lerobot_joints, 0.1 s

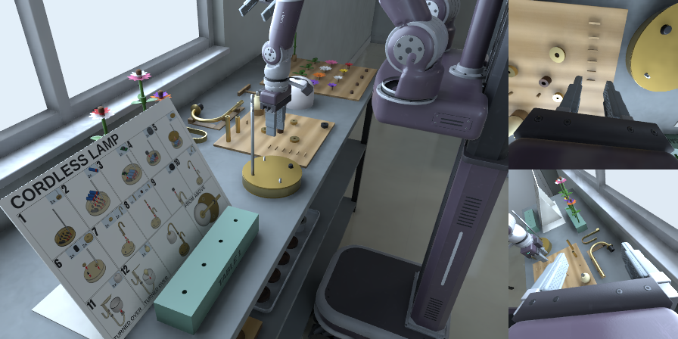R joints 16 27 56 29 -116 -76 -108, 606 -146 1122, 30 82 -49, 94 -34 -1, 94. L joints -9 33 27 106 -1 14 4, 398 138 878, -1 1 -100, 9 100 0, 39. Torso joints 753. Base. Camera -8 1106 1421, 37 -75 -55, -90 -44 0
{"right_j1.pos": 16.3, "right_j2.pos": 26.9, "right_j3.pos": 56.2, "right_j4.pos": 29.1, "right_j5.pos": -116.2, "right_j6.pos": -76.5, "right_j7.pos": -107.8, "right_grip.pos": 100, "left_j1.pos": -8.7, "left_j2.pos": 33.5, "left_j3.pos": 27.1, "left_j4.pos": 105.5, "left_j5.pos": -1.0, "left_j6.pos": 14.3, "left_j7.pos": 4.3, "left_grip.pos": 41, "t1.pos": 753.2, "forward.pos": 0.0, "left.pos": 0.0, "turn_left.pos": 0.0}

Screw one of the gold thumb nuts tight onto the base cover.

{"right_j1.pos": 16.3, "right_j2.pos": 26.9, "right_j3.pos": 56.2, "right_j4.pos": 29.0, "right_j5.pos": -116.2, "right_j6.pos": -76.5, "right_j7.pos": -107.8, "right_grip.pos": 100, "left_j1.pos": -13.7, "left_j2.pos": 39.1, "left_j3.pos": 23.7, "left_j4.pos": 97.3, "left_j5.pos": -0.6, "left_j6.pos": 20.4, "left_j7.pos": 11.9, "left_grip.pos": 41, "t1.pos": 753.2, "forward.pos": 0.1, "left.pos": 0.0, "turn_left.pos": 0.0}
